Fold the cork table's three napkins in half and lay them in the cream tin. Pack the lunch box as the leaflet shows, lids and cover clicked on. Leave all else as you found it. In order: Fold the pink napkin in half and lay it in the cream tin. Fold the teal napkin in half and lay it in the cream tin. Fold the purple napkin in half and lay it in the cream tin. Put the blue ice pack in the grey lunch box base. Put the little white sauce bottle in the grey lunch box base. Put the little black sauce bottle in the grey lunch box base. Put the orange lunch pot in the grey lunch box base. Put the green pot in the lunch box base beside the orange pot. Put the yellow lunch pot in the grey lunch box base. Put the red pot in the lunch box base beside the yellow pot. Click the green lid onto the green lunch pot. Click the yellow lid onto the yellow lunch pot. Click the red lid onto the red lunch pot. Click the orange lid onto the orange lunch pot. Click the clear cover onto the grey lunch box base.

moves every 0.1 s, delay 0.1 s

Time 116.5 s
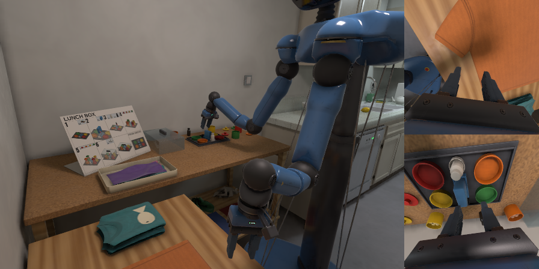C517 R506608640477594527423500436042e580588581 L530622373488599498401488489047e589591429

R468500527499495499500
R469501527499495499500
R470503526499496499500
R472506525499496499500
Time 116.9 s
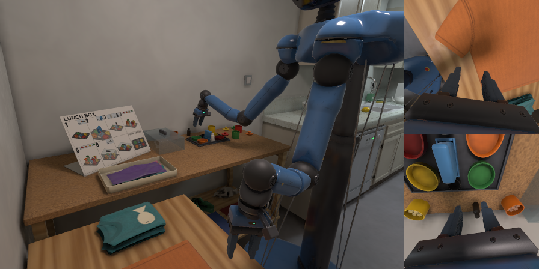C517 R492608652478595523428500430042e567579592 L530622373488599498401488489047e589591429

R473510524500495500500
R478510519500496500500
R485508512
R493504506
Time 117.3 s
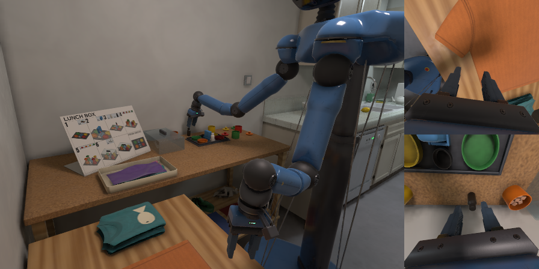C517 R481612662478595520433500426042e558568600 L530622373488599498401488489047e589591429

hold
hold
hold
R500500500
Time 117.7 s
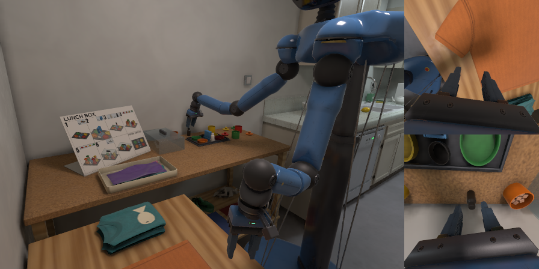C517 R480613662477595521433500426042e556566602 L530622373488599499401488489047e589591429

R499502501
R498506502
R497511502
R497515503
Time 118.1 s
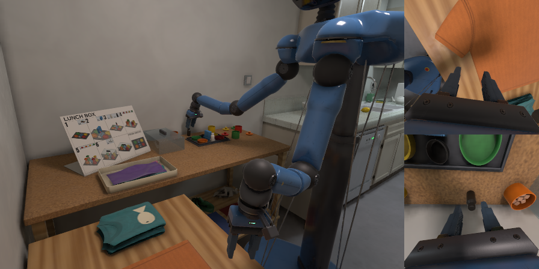C517 R480615663477595521433500426042e556565602 L530622373488599498401488489047e589591429

R496517504
R496517504
R496514503
R498511502
